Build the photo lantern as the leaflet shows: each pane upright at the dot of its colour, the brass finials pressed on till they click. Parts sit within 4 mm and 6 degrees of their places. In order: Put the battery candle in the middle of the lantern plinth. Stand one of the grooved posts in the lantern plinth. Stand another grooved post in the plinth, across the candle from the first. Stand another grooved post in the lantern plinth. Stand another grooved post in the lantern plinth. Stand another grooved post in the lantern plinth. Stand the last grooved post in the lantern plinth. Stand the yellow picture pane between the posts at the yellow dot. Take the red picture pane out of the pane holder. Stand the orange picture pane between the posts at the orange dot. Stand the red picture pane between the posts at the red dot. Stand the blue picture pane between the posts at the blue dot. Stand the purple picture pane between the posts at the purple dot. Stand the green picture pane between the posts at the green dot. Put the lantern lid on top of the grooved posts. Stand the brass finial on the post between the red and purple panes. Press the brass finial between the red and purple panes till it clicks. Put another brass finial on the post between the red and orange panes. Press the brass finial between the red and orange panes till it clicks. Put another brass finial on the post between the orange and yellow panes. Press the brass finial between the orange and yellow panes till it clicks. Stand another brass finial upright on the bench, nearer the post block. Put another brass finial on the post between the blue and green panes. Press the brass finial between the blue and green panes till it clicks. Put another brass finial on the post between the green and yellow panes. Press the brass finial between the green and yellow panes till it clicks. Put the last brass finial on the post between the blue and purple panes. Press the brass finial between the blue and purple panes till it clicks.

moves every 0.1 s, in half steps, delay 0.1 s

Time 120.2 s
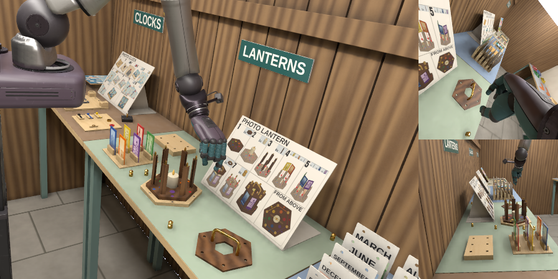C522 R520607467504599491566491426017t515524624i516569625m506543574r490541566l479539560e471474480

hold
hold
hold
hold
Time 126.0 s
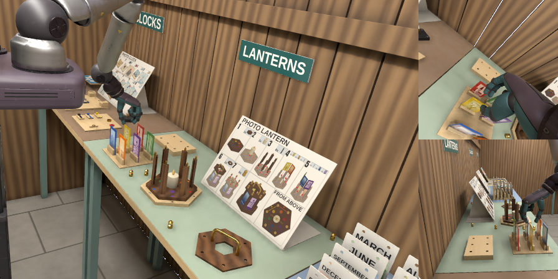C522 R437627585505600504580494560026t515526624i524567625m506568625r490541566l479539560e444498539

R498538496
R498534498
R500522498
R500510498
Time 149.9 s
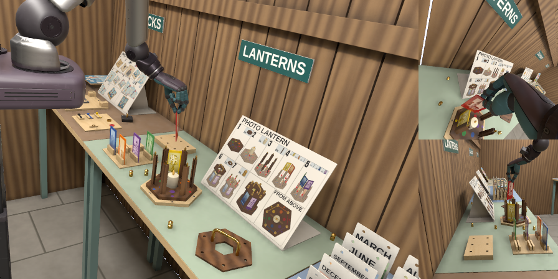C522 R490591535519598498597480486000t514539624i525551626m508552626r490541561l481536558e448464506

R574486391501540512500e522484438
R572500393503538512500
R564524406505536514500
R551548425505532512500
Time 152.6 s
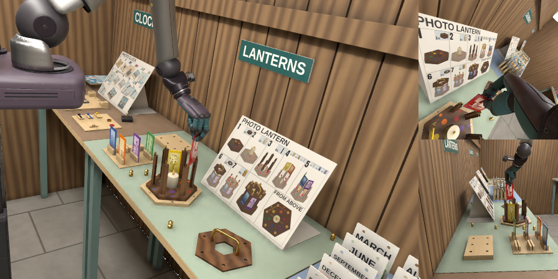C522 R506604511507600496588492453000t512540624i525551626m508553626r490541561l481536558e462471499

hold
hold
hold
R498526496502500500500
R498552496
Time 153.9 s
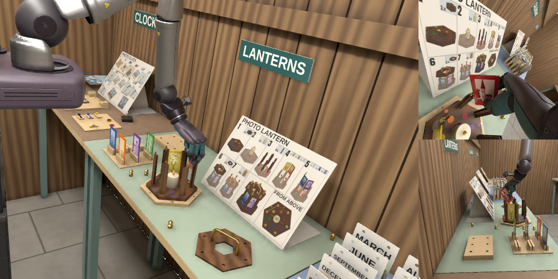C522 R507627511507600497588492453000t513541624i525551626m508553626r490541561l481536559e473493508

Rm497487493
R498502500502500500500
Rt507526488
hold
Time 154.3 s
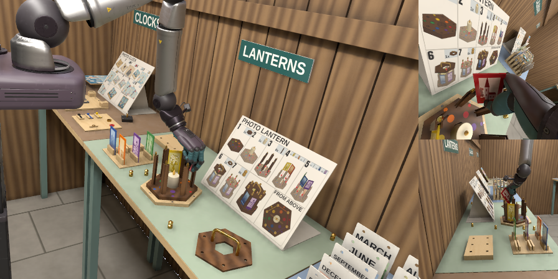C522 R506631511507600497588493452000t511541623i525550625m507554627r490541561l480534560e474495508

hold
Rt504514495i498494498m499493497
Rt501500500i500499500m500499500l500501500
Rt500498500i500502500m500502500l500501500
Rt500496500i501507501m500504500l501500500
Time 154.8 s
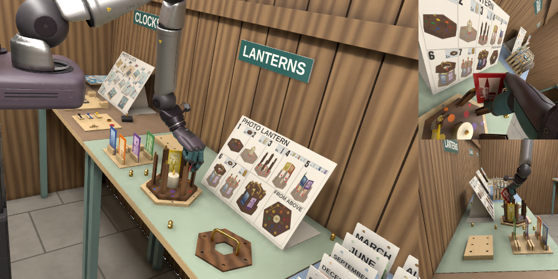C522 R506631511507600498588493452000t511539624i526552626m507556627r490541561l479535560e474495508

Rt501490500i500512499m500511499r500500501l500501500
Rt503484500i500519499m499513499r500500502l500502500
Rt503488500i499514498m499509498l500503499
Rt503495500i498507499m499503499r500500502
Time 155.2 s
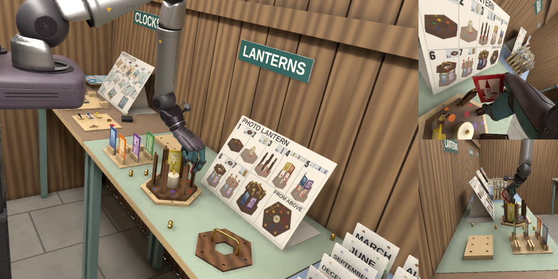C522 R506631511507600497588493453029t514525624i525568625m506568625r490541563l479537559e474495508

Rt502501501r500500502l500502500
Ri499499500r500500502
Rr500500502
Rl500501500
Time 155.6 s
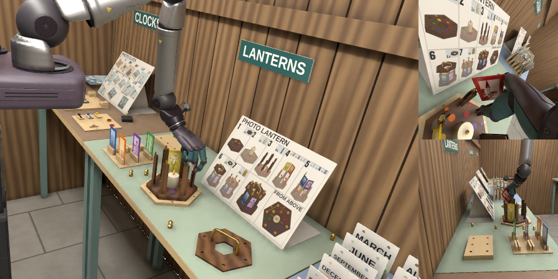C522 R506631511507600497588493453027t515526625i524568625m506568625r490541565l479538560e474495508

R498484498500498500500
R498460498500496500500
R483438508500488500500
R458430524500476500500
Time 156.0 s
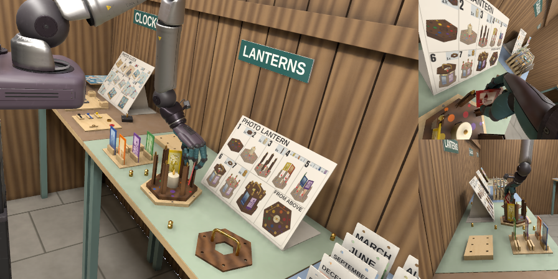C522 R506625512507600497589493455027t515526625i524568625m506568625r490541565l478539560e471489507

R430434545500466500500
R411448558500460500500
R400460566500458500500e458464522
R394470568500458500500
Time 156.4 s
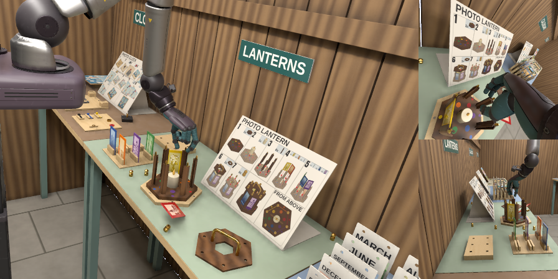C522 R492616521507600499597493476027t515526625i524568625m506568625r490541565l478539560e463480509

R394474568500458500500
R392476570500458502500
R392476570500456502500
R392476570500456500500
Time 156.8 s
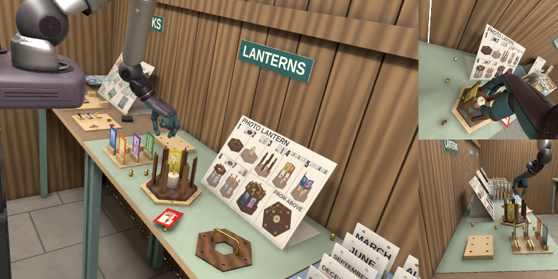C522 R474611534507600500600493501027t515526625i524568625m506568625r490541565l478539560e456476515

R392480568500456500500
R392482570500458500500
R392492570500458502500
R394506570500458502500
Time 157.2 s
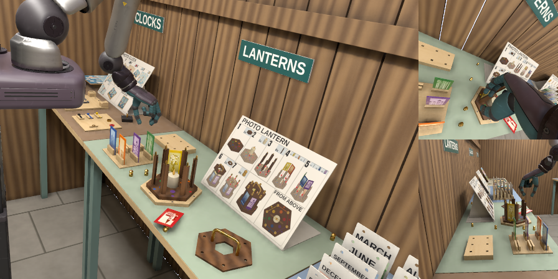C522 R453608548507600502595493530027t515526625i524568625m506568625r490541565l478539560e447475522

R403532563500456502500e477544554
R417562554500456500500e492574565
R439588536500460500500
R464600519500466500500
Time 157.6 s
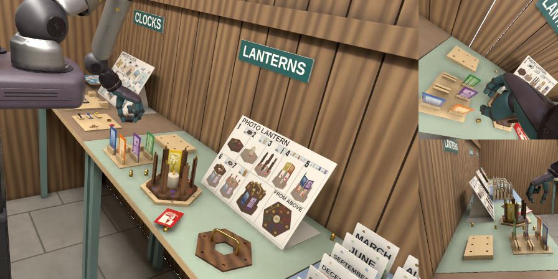C522 R439620557506600503585494553027t515526625i524568625m506568625r490541565l478539560e444485532

R484596505502476502500
R494582499502486502500
R500558496
hold
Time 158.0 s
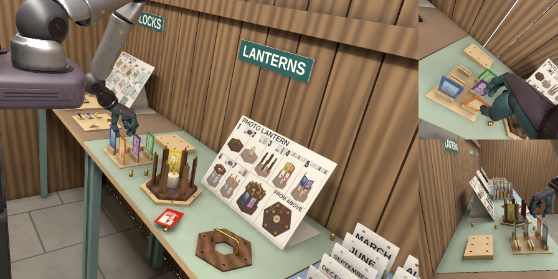C522 R438633558505600504580494560027t515526625i524568625m506568625r490541565l478539560e446500539

hold
hold
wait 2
R498502498t500506500i500496500m500495500
hold
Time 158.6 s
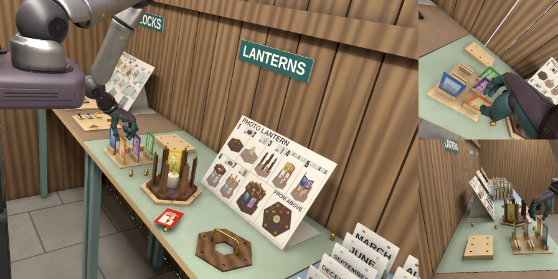C522 R438634558505600504580494560026t515527625i524568625m506568625r490541565l478539560e447502539

R498502500t500506500i500496500m500495500
Rt500506500i500496500m500495500
Rt500505500i500496500m500495500
Rt500505500i500496500m500495500
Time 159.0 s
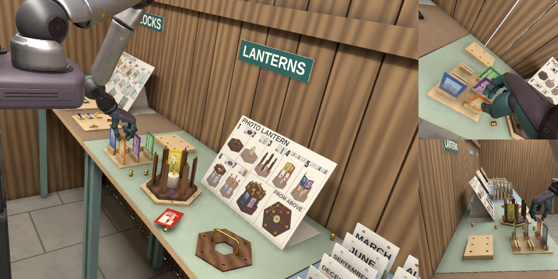C522 R438634558505600504580494559012t515534625i524562625m506561625r490541565l478539560e446503540

Rt500506500i500496500m500495500
Rt500505500i500496500m500495500
Rt500505500i500495500m500495500
Rt500502499i500495500m500499499
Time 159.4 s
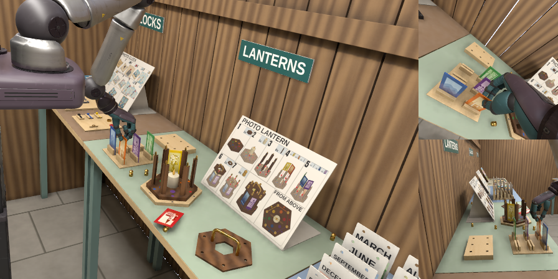C522 R438634558505600504580494559002t515540625i524557625m506555626r490541565l478539560e446503540

Ri500495500m500500499
R500500496t500504499i500499500m500497499
Rt501514495i499496498m500492497r500500499l501500499
Rt502525490i497491496m499488495r500500497l501500497
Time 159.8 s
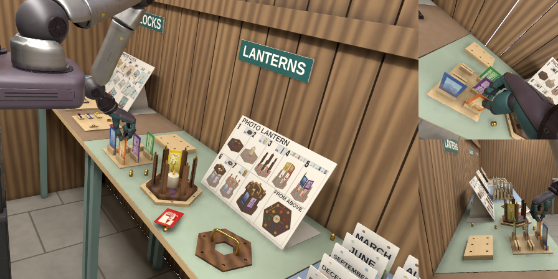C522 R438634558505600504580494560000t515540625i524555626m506555626r490541565l478539560e446503540

Rt503530485i497487493m499486492
Rt503529486i497487494m498485492r500500497l501500497
Rl502498500
Rm496487493
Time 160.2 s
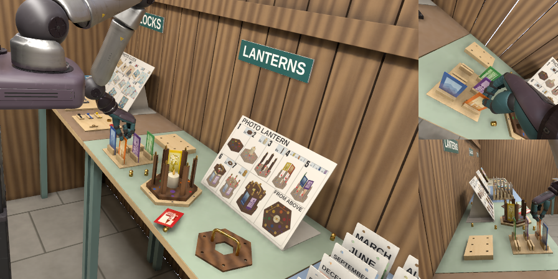C522 R438634558505600504580494560000t516542624i524554625m509554625r490541562l479539556e446503540

Rm496488494
Rl502498502
hold
Rl501499502
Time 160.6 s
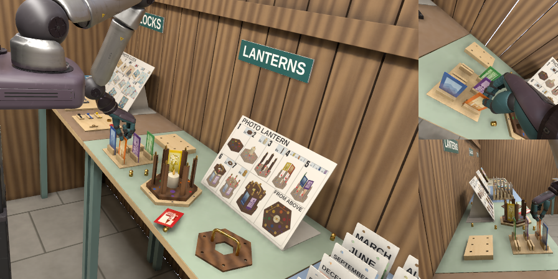C522 R438634558505600504580494560000t515542624i523554625m507554626r490541562l481536559e446503540

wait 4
R498482498
R498464498
R498440498
R500430496
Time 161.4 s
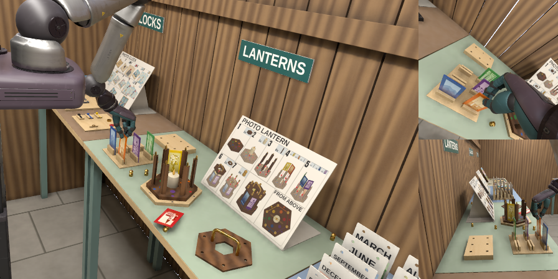C522 R438629558505600504580494559000t515542624i523554625m507554626r490541562l481536559e446497538

R500432496
R500448496
R500468496
hold
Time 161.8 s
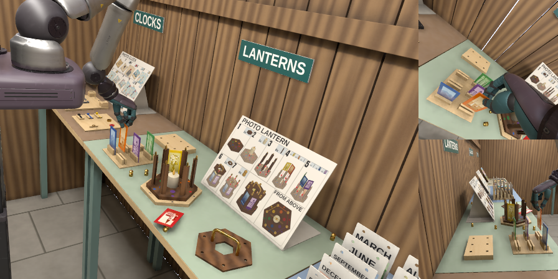C522 R438620558505600504580494560000t515542624i523554625m507554626r490541562l481536559e444487534

hold
hold
hold
R519486488
R544472478
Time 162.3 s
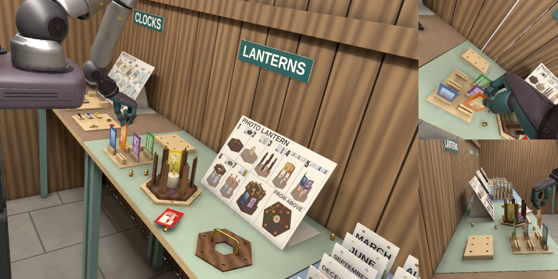C522 R440618557505600504580494560000t515542624i523554625m507554626r490541562l481536559e444486533

R573454463
R592444455500500498500
R602438448
R606436448
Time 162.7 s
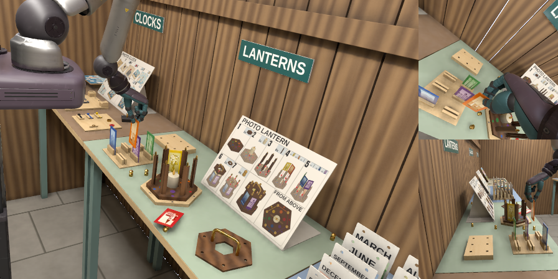C522 R453610551505600504580493560000t515542624i523554625m507554626r490541562l481536559e449475520

R605436446
R606434448
R605434446
R606434448500502498500
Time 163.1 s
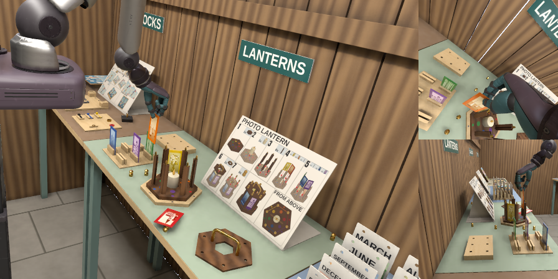C522 R472599543506600504580493560000t515542624i523554625m507554626r490541562l481536559e450464503

R607438446
R609444446
R611458445
R607478446
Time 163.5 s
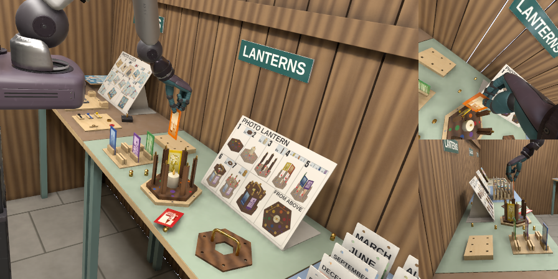C522 R491590534506600503581493559000t515542624i523554625m507554626r490541562l481536559e450458488

R588518456
R565552466e577552467
R536568481e575560487
R515562491e560554498
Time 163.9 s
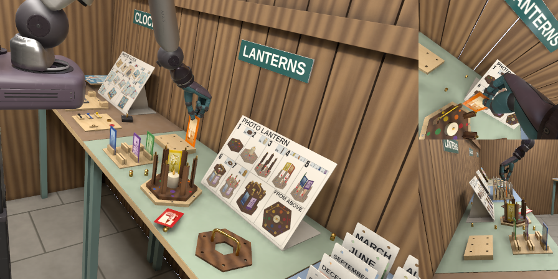C522 R504597528506600503581493559000t515542624i523554625m507554626r490541562l481536559e461464481

R502540496
hold
hold
R498500498500500498500
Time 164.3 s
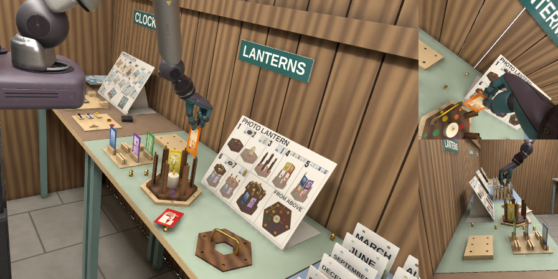C522 R504601528506600503581493559000t515542624i523554625m507554626r490541562l481536559e465468482

hold
hold
hold
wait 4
R498500498
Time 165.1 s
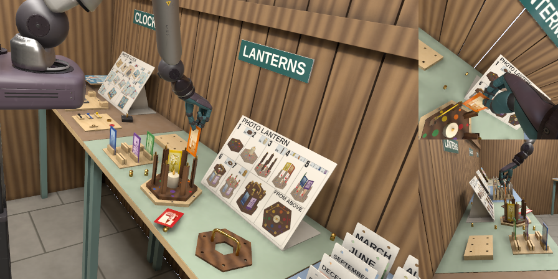C522 R504601528507600503580493559000t515542624i523554625m507554626r490541562l481536559e465469482

R498502498
R498504498
R498504498
R498504498
R498506498
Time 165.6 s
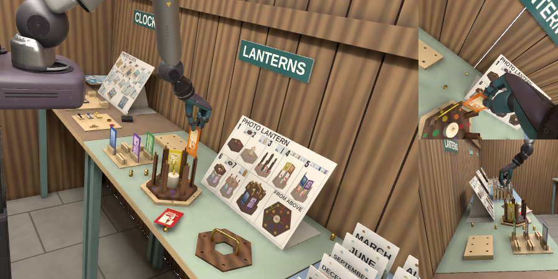C522 R504602528507600503580493559000t515542624i523554625m507554626r490541562l481536559e466469482

R498506498
R498508498
hold
hold
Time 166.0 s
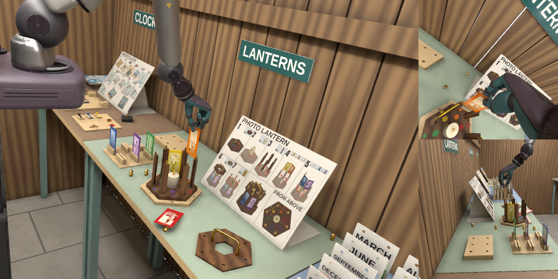C522 R504603528507600503580492559000t515542624i523554625m507554626r490541562l481536559e466470483

hold
R498500498
R496494496
R496490496
R498488498
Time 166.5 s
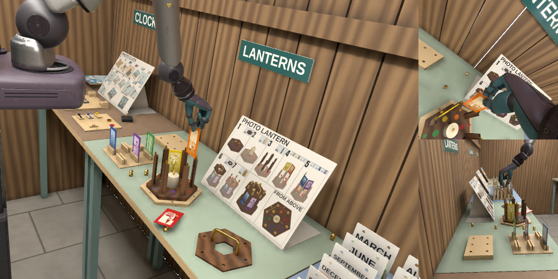C522 R504602528507600503580493559000t515542624i523554625m507554626r490541562l481536559e466469482

hold
hold
R498500498
hold
hold
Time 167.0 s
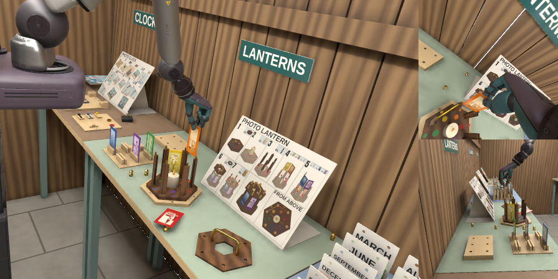C522 R504601528507600503580493559000t515542624i523554625m507554626r490541562l481536559e465469482

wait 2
R500500498
R500502498
hold
R498504498
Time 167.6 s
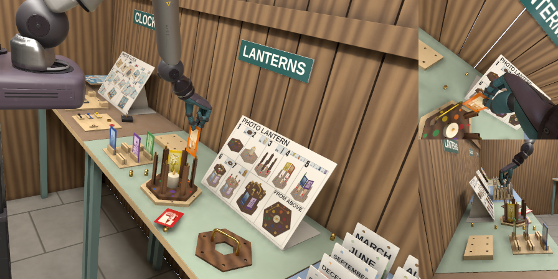C522 R504602528507600503580493559000t515542624i523554625m507554626r490541562l481536559e466469482

R498504498
R498506498
R500506498
R498508498
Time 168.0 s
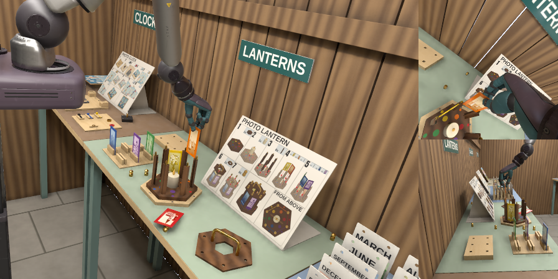C522 R504602528507600503580492559000t515542624i523554625m507554626r490541562l481536559e466470483

hold
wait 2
R498500496
R496494496
R498490496
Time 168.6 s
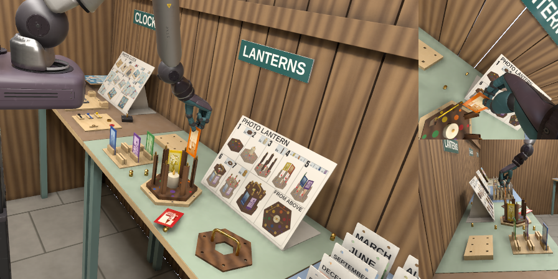C522 R504602528507600503580492559000t515542624i523555625m507554626r490541562l481536559e466470483

R498488498
hold
R498496498
hold
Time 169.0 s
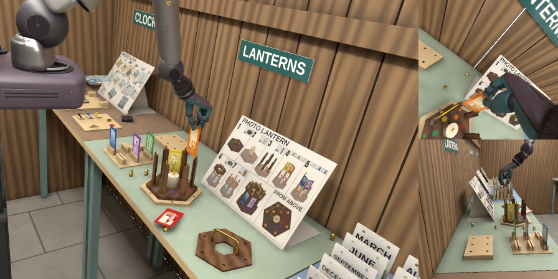C522 R504601528507600503580493559000t515542624i523554625m507554626r490541562l481536559e465468482

hold
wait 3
R498502498500498500500
hold
R500504498
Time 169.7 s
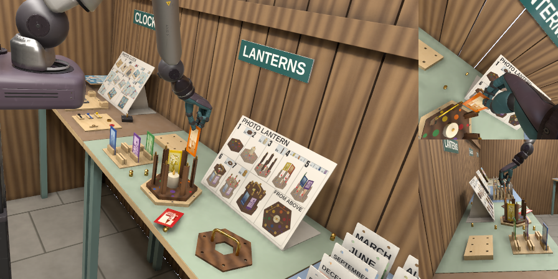C522 R504602528507600503580493560000t515542624i523554625m507554626r490541562l481536559e466469482

R500504498
R500504498
R498506498
R498506498
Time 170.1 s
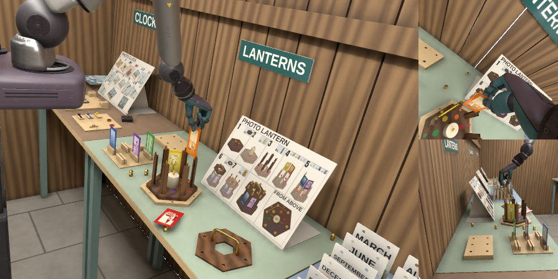C522 R504602528507600503580493560000t515542624i523555625m507554626r490541562l481536559e466470482

R498508498
hold
hold
hold
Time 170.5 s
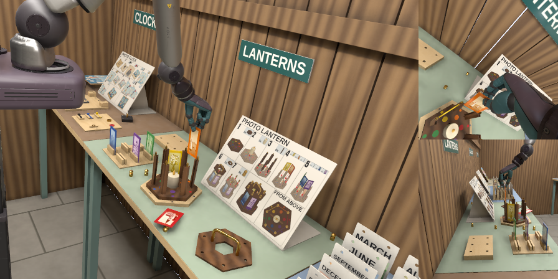C522 R504603528507600503580492560000t515542624i524555625m507554626r490541562l481536559e467470482

R497500494
R497494494
R498490496
R498488498
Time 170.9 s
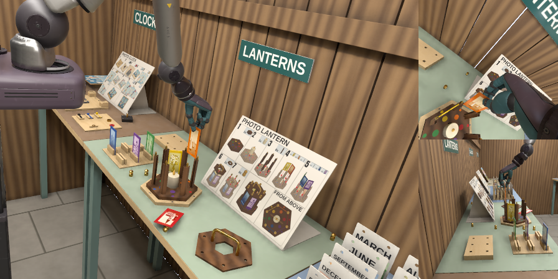C522 R504602528507600503580493560000t515542624i523555625m507554626r490541562l481536559e466469482

hold
hold
hold
R498500498
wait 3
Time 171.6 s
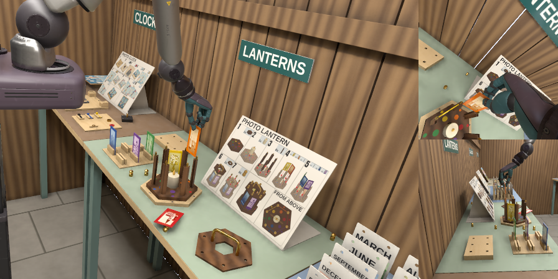C522 R504601528507600503580493560000t515542624i523555625m507554626r490541562l481536559e465469482

R500500498
R500502498
hold
R498502498
R498504498
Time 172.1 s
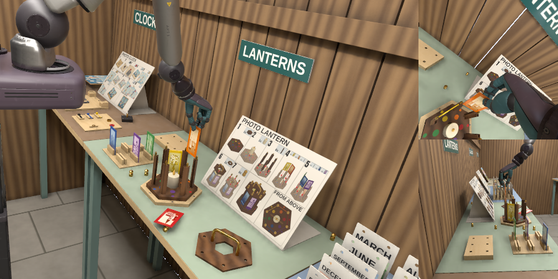C522 R504602528507600503580493560000t515542624i523555625m507554626r490541562l481536559e466469482

R498506498
R498508498
R498508498
hold
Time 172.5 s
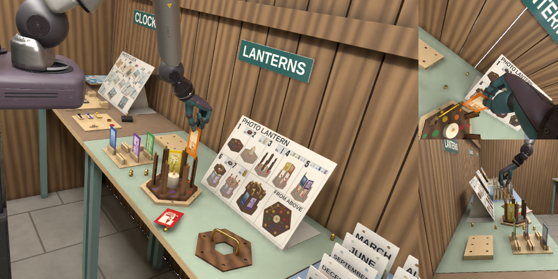C522 R504603528507600503580492560000t515542624i523555625m507554626r490541562l481536559e466470482

hold
hold
R498500498
R496494498
R496490498
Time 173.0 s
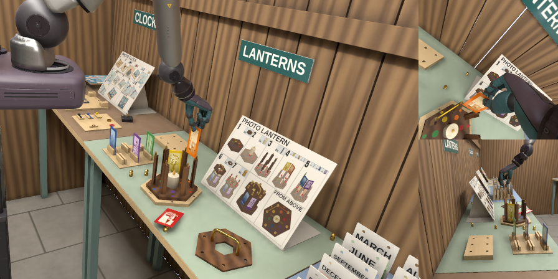C522 R504602528507600503580493560000t515542624i523555625m507554626r490541562l481536559e466470482

R496488498
R498490498
hold
R500500498
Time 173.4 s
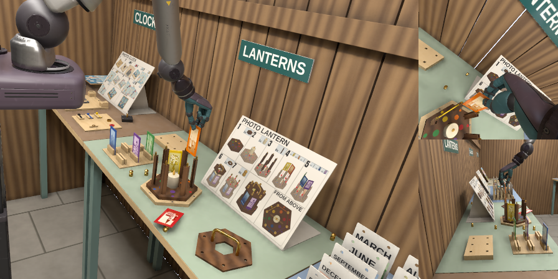C522 R504601528507600503580493560000t515542624i523555625m507554626r490541562l481536559e465468482

hold
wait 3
R498500496
R498502496
hold
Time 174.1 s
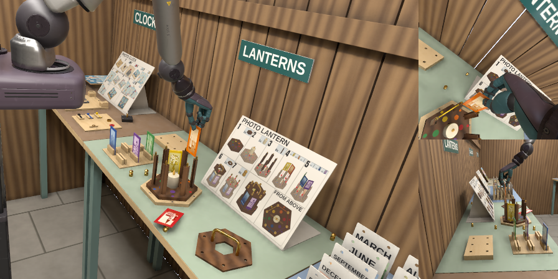C522 R504601528507600503580493560000t515542624i523555625m507554626r490541562l481536559e466469482

R498504498
R498504498
R498506498
R500506498
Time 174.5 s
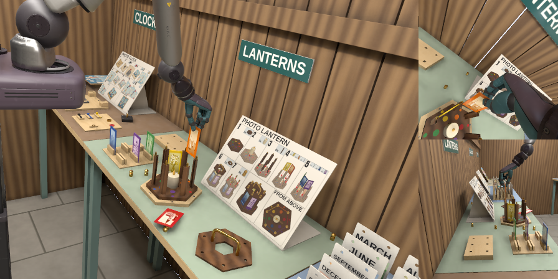C522 R504602528507600503580493560000t515542624i523555625m507554626r490541562l481536559e466470482

R500506498
R498508498
hold
hold
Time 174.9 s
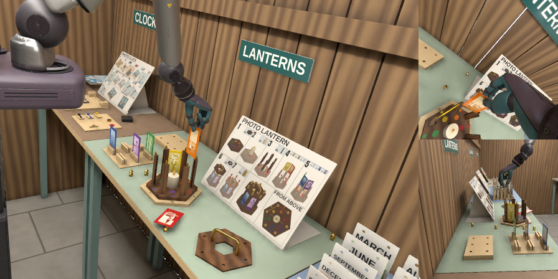C522 R504603528507600503580492560000t515543624i523555625m507554626r490541562l481536559e467470482

R498500496
R496494496
R496490496
R498488496
R498490498
